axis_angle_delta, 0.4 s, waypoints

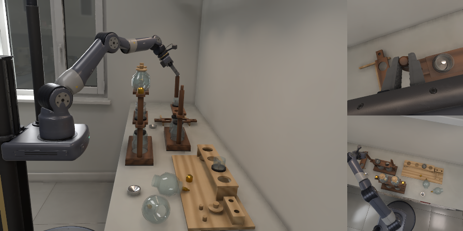R 633 442 1198, 64 -1 -77, -2 -100 0, 14. Base. Camera 438 -1151 1399, 11 95 -28, 99 -10 5

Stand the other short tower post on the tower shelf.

position: -0.3 -1.6 -1.6; rotation: -0.69 0.71 -0.15 0.2; gripper: 0.9
